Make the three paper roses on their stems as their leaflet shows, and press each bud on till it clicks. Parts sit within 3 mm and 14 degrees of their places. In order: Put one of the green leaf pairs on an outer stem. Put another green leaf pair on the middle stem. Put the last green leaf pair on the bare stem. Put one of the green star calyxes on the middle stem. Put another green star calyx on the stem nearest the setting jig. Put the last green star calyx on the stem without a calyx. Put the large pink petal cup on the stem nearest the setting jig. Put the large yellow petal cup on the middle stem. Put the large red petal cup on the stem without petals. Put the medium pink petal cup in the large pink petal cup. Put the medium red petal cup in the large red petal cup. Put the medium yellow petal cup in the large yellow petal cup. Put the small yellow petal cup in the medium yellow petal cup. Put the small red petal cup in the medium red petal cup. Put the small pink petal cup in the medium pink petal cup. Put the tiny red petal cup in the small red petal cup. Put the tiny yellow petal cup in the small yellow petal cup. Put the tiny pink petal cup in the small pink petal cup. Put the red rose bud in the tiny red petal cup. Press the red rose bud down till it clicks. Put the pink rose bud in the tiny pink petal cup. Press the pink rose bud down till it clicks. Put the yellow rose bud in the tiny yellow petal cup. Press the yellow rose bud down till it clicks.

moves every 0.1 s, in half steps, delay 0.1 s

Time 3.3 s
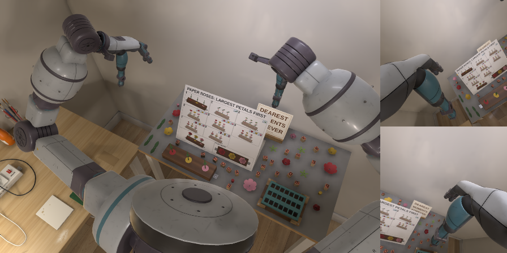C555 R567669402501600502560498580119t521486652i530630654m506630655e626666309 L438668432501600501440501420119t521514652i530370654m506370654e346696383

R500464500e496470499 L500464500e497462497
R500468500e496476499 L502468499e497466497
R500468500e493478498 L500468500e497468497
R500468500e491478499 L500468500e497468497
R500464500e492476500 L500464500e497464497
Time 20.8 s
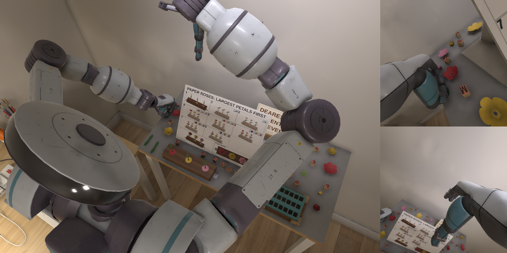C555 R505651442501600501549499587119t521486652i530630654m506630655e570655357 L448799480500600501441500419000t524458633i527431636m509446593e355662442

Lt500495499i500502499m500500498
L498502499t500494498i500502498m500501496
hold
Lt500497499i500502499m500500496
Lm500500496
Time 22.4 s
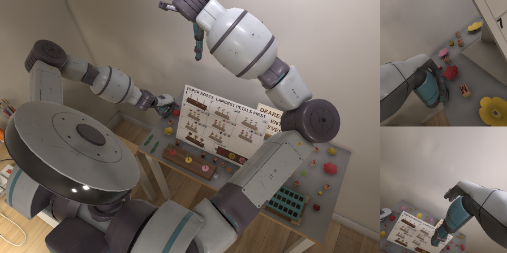C555 R505651442501600501549499587119t521486652i530630654m506630655e570655357 L448800480500600501441500419000t524454633i528432635m509445584e355662442

Lt500505501i499494501m500501504
Lt500504500m500500503
Li500498500m500500502
Lt500503501
hold
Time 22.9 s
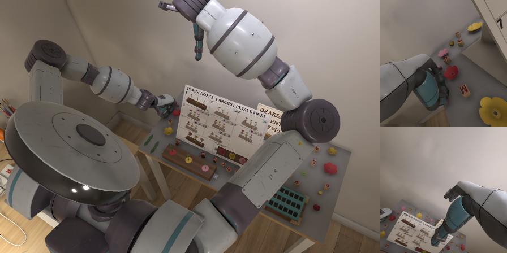C555 R505651442501600501549499587119t521486652i530630654m506630655e570655357 L448799480500600501441500419007t524461633i526422635m509446592e355662442

L500498500t500501501
L500490500t500499500
L500480500t500496499i500503499m500500498
L500472500t500495499m500501496
L501470498t500499500i500501500m500499500
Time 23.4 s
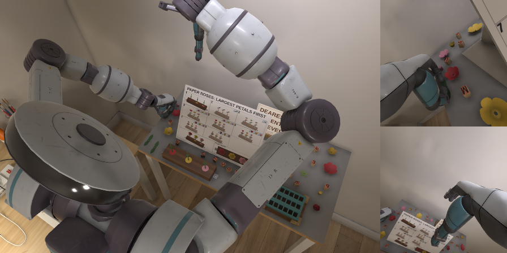C555 R505651442501600501549499587119t521486652i530630654m506630655e570655357 L448797480500600501441501419007t524461633i526422635m509446593e354660441

L500476500m500499502
L500486500
hold
hold
hold
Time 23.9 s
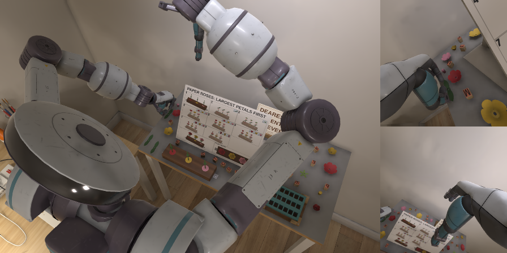C555 R505651442501600501549499587119t521486652i530630654m506630655e570655357 L448792480500600501441501419006t524460633i526423635m509445593e353656441

hold
hold
L498510496
L495520493
L495530493
L497528498
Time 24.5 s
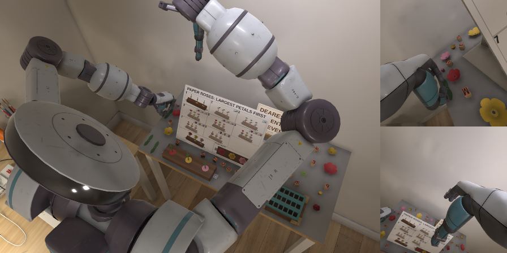C555 R505651442501600501549499587119t521486652i530630654m506630655e570655357 L448794479499600501441500419006t524460633i526423635m509445593e353658441

L500524500
L502514501
L501508498
hold
hold
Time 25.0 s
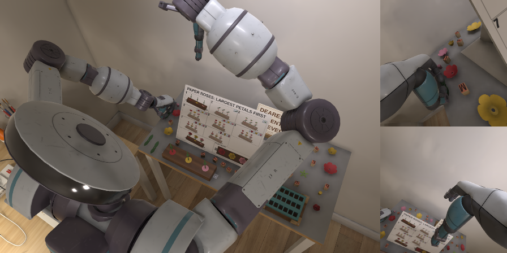C555 R505651442501600501549499587119t521486652i530630654m506630655e570655357 L448799479500600501441500419006t524460633i526423635m509445593e353662441

hold
hold
Lt500497500i500503500
L499502502t500495500i500504500
Li500504500
L500502500t500496500i500504500
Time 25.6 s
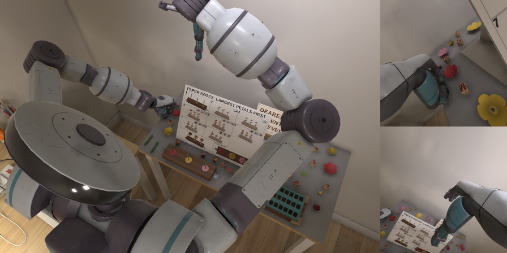C555 R505651442501600501549499587119t521486652i530630654m506630655e570655357 L448800479500600501441500419000t524457633i527426635m509445593e353662441

Lt500502500i500504500
Lt500502500i500499500
Lt500499499i500501499m500500499
Lt500497499i500502499m500501496
L500502500
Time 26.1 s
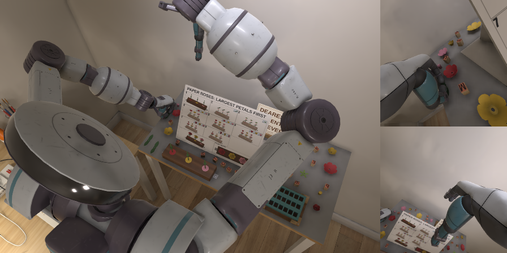C555 R505651442501600501549499587119t521486652i530630654m506630655e570655357 L448800479500600501441500419000t524456633i527429634m509445592e353662441

Lt501497499m500500496
Lt501497499i500502500m500500496
Lm500500496
Lm500500496
L500500500t501496499m500500496
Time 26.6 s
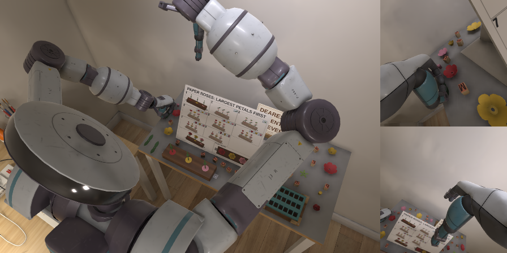C555 R505651442501600501549499587119t521486652i530630654m506630655e570655357 L448800479500600501441500419000t524456633i527430634m509446585e353662441

hold
L500500497500498500500m500499497
L496498492500496500500i500502500
L491498485500490500500t500499500
L493498487500486500500t500502501i500499501m500500503
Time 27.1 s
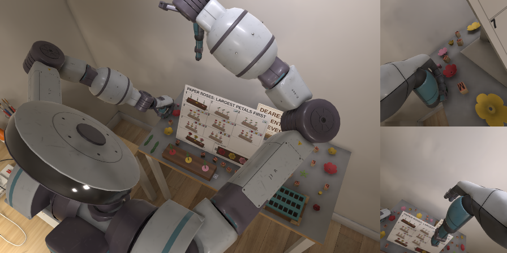C555 R505651442501600501549499587119t521486652i530630654m506630655e570655357 L447799478500600501443500418000t525452632i528433634m509445581e353662441

L496500492t499498501i500501501m500501512
Lt499497501i500502501
Lt500496501
Lt500499499i500502499
Lt501498499i501502499m500500497
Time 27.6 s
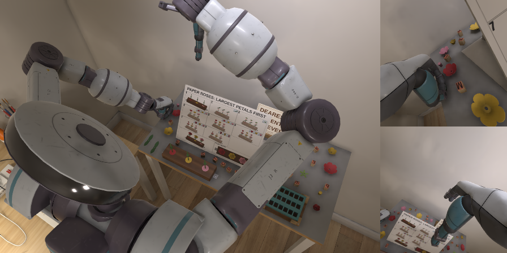C555 R505651442501600501549499587119t521486652i530630654m506630655e570655357 L446799477500600501447500415000t524451634i528434636m509446592e351663441

Li501503499m500500496
L500502500
Lt500498499i500502499m500500497
L498502496500494500500m500500497
L496502492500488500500i500502499
L493502487500480500500
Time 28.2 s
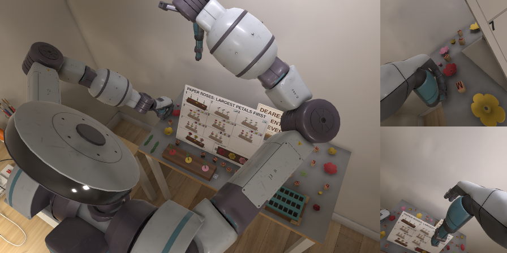C555 R505651442501600501549499587119t521486652i530630654m506630655e570655357 L446799476500600501448500414000t524451633i528434635m509446587e351663441

L493502484500476500500m500500499
L491502480500472500500i500501499
L491502480500470500500i500502499
L491502480500470500500t501496498i501503498m500500498
L491502480500468500500m500499497
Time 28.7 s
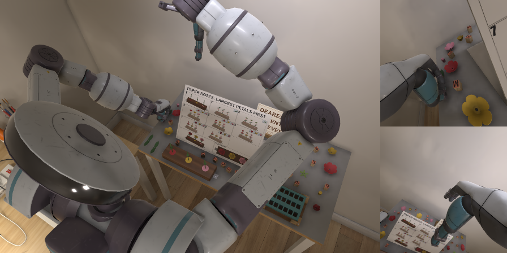C555 R505651442501600501549499587119t521486652i530630654m506630655e570655357 L444800472500600500468500405000t524451633i528434635m509446585e350666441

L491502480499468502500
L490502477500468503500m500499498
L492502481502470501500m500500498
L492502481500472500500t500497499i500503499
L493504484499476502500t500499499i500501499m500500501
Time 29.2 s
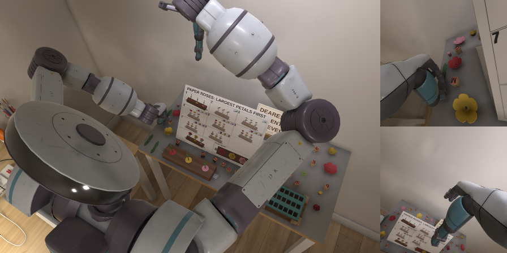C555 R505651442501600501549499587119t521486652i530630654m506630655e570655357 L442800467500600501496501400000t524450633i528434635m509445582e353670441

L494502485499480502500m500500502
L498504490499486502500i500501499m500501503
hold
L500502500m500500502
hold
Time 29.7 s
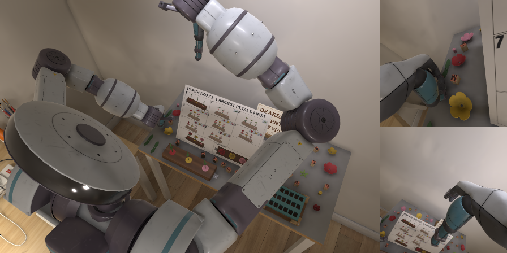C555 R505651442501600501549499587119t521486652i530630654m506630655e570655357 L440800464500600500511500401000t524450633i528434635m509446584e355672442

hold
L500490500t500500499i500501500e504488501
L498480499500502500500t500504500i500496501m500501503e504474501
L496472492503514500500t500511501i499489501m500500503e498454499
L491472483502528501500t500513501i498486500m499500507e495440496
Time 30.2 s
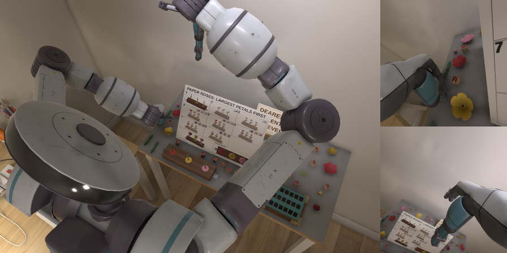C555 R505651442501600501549499587119t521486652i530630654m506630655e570655357 L440798464500600500510500400000t524453632i528432635m509446587e355669442

L484472472500546500500e474436487
L480480464499560502500i499495500m500500504e448452479
L477486461499568502500e433466472
L478490464498570499500e428472468
L479490468498572499500
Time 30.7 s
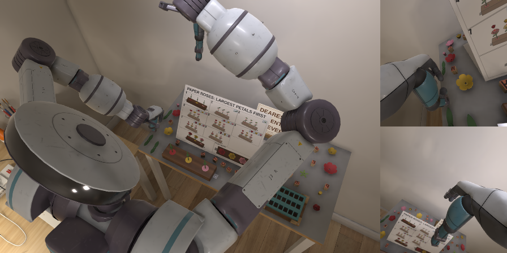C555 R505651442500600501549499587119t521486652i530630654m506630655e570655357 L436792456499600501463501407012t524464633i526419635m509446593e347656439

L481494467498572499500t500499500i500501500
L481494467498572499500
L481494467497572500500
L482492468497572500500
L481494467497570500500
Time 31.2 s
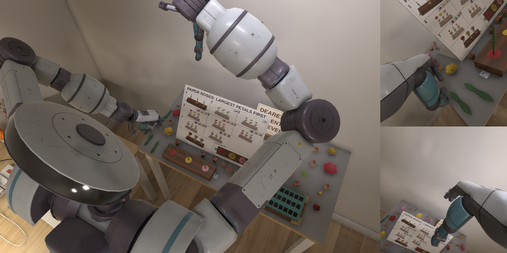C555 R505651442501600501549499587119t521486652i530630654m506630655e570655357 L430790447499600502415500448011t524464633i526420635m509446593e334650432

L479496465498570499500
L478494464497568500500
L478494467497558500500
L483496473497544500500
L490506484497528500500
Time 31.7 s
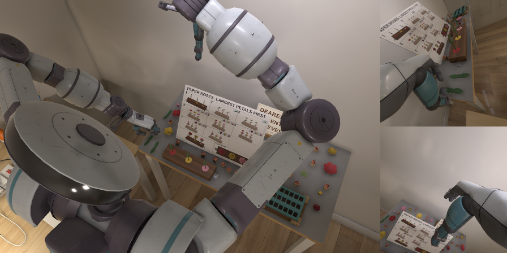C555 R505651442501600501549499587119t521486652i530630654m506630655e570655357 L425789438500600502400500502011t524464633i526420635m509446593e332644429

L498514496499516502500
L500518503
L500514503
hold
hold
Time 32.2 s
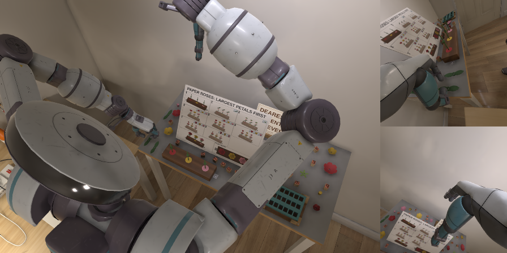C555 R505651442501600500549499587119t521486652i530630654m506630655e570655357 L424792437499600501401499512011t524464633i526420635m509446593e334646430

hold
hold
hold
L499514502
L498528503498500499500
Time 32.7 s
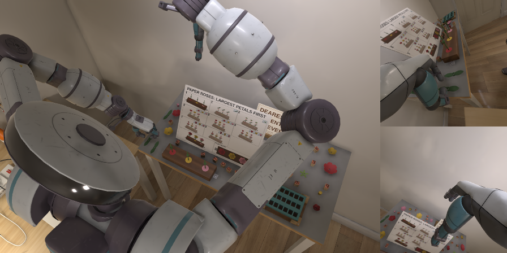C555 R505651442501600501549499587119t521486652i530630654m506630655e570655357 L424792437499600501401499512011t524464633i526420635m509446593e334646430

L496536502
L498536503
L500528500
L500518500
hold
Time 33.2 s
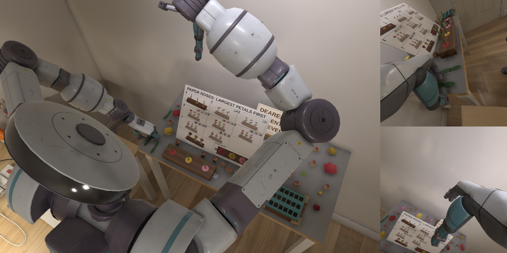C555 R505651442501600501549499587119t521486652i530630654m506630655e570655357 L424800438500600500401500512011t524464633i526420635m509446593e334654432

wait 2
Li500499501
L500502500
hold
Lt500499500i500501501
Lt500496500i500504501
Li500505500
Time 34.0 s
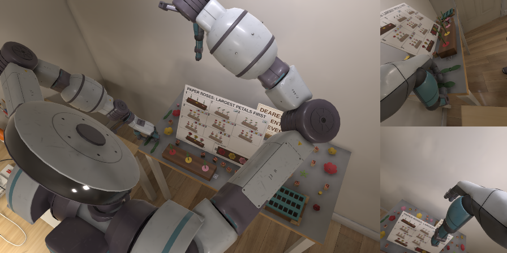C555 R505651442501600501549499587119t521486652i530630654m506630655e570655357 L424800438500600500401500512010t524463633i526421635m509446593e333654432

Lt500496500i500505500
Lt500497500i500505500
Lt500497500i500504501
Lt500497500i500504501
Lt500496500i500504501
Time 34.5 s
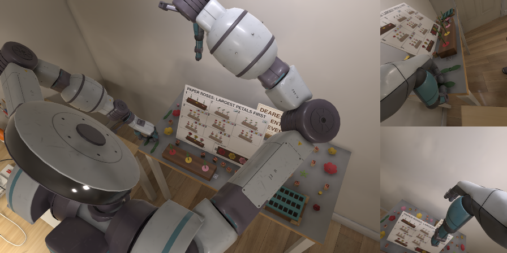C555 R505651442501600501549499587119t521486652i530630654m506630655e570655357 L424800438500600500401500512000t524458634i527428635m509446593e333654432

Lt500496499i500505500
Lt500499499i500501499
L497502500t501497498i501503498m500500496
hold
Lt501496498i501504498m500500496
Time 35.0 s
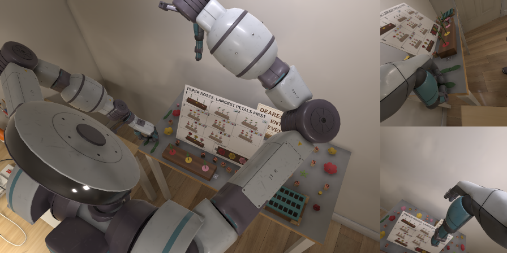C555 R505651442501600501549499587119t521486652i530630654m506630655e570655357 L424800438500600500401500512000t524457634i527429635m509445591e333654432

Lm500500496
hold
Lm500500496
hold
L500498500m500500496
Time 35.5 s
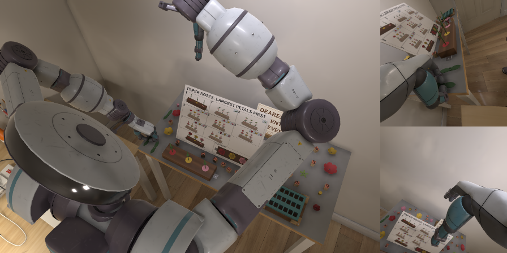C555 R505651442501600501549499587119t521486652i530630654m506630655e570655357 L424800438500600500401500512000t524457633i527430635m509445585e333654432

L500492500
L503484500
L507468495499504502500
L516454490499508502500
L540434476500516500500
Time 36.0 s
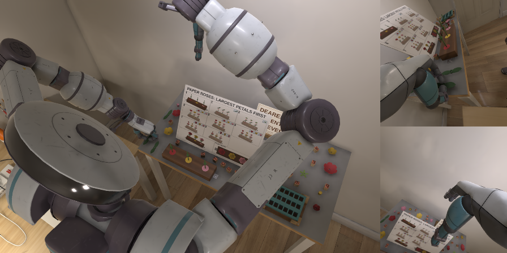C555 R505651442501600501549499587119t521486652i530630654m506630655e570655357 L424795437500600500401500513000t524457633i527430635m509445582e334651432

L560424461500524500500
L573418451499530502500
L578424447499534502500
L582428445499534502500
L582432445499534502500
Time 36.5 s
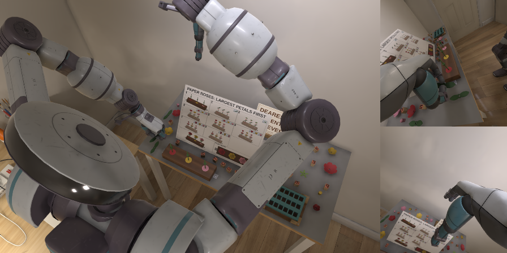C555 R505651442501600500549499587119t521486652i530630654m506630655e570655357 L441776426499600501407499536000t524457633i527430635m509445582e349633434

L581442447500530500500
L576458450498524499500
L553486466497516500500
L528510481
L509520495498502499500
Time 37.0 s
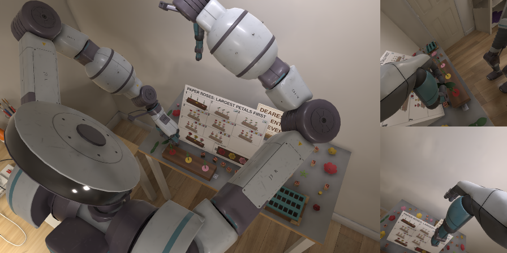C555 R506651441501600501549499587119t521486652i530630654m506630655e570655357 L458766415498600500417498555000t524457633i527430635m509445582e371621435

L500514500
L499506502
hold
hold
hold
